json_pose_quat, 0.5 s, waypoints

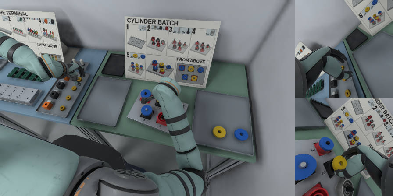R 451 -186 69, 0 0 -100, 95 30 0, 41, tips 13 13 104, 20 66 105, 5 65 105. L 403 181 131, 0 0 -100, -96 -27 0, 36, tips 13 -15 104, 20 -64 105, 6 -64 105. Base. Camera 74 -296 661, 50 24 -83, 32 -94 -8
{"right": {"position": [0.451, -0.186, 0.069], "rotation": [0.000, 0.590, 0.808, -0.001], "gripper": 0.041, "thumb": [0.013, 0.013, 0.104], "index": [0.020, 0.066, 0.105], "middle": [0.005, 0.065, 0.105]}, "left": {"position": [0.403, 0.181, 0.131], "rotation": [0.001, -0.797, 0.604, -0.002], "gripper": 0.036, "thumb": [0.013, -0.015, 0.104], "index": [0.020, -0.064, 0.105], "middle": [0.006, -0.064, 0.105]}, "base": [0.000, 0.000, 0.000]}

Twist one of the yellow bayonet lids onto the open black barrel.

{"right": {"position": [0.451, -0.186, 0.056], "gripper": 0.026, "thumb": [0.015, 0.044, 0.095], "index": [0.018, 0.049, 0.102], "middle": [0.005, 0.049, 0.100]}, "left": {"index": [0.020, -0.063, 0.105]}}
